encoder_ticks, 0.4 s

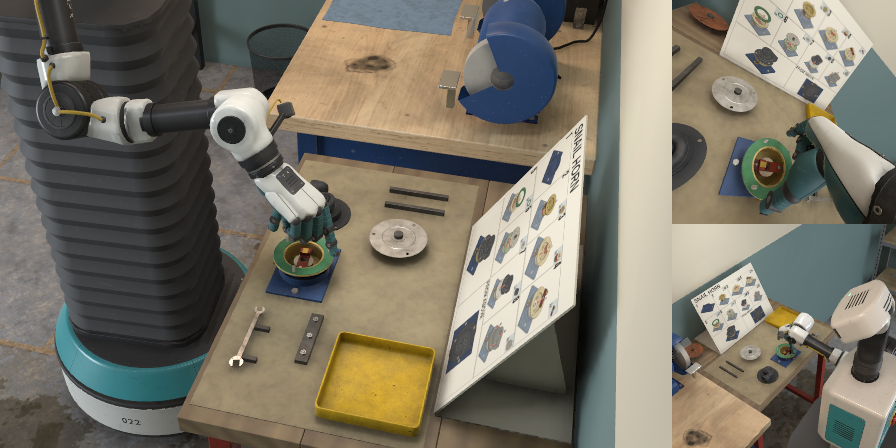R joints 9 30 94 15 -68 25, 486 -438 76, 0 -1 -100, 93 -36 0, 71, tips 15 -12 123, 15 105 124, 6 44 74, -10 40 65, -21 39 58. Torso joints 450. Base. Camera 726 -1465 1010, -14 75 -65, 98 18 0
2146,2384,3114,2214,1275,2327,71,15,-12,123,15,105,124,6,44,74,-10,40,65,-21,39,58,450,0,0,2048

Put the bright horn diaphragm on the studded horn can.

2157,2378,3107,2218,1272,2310,67,15,-4,124,15,100,125,6,44,74,-10,40,65,-21,39,59,450,0,0,2048
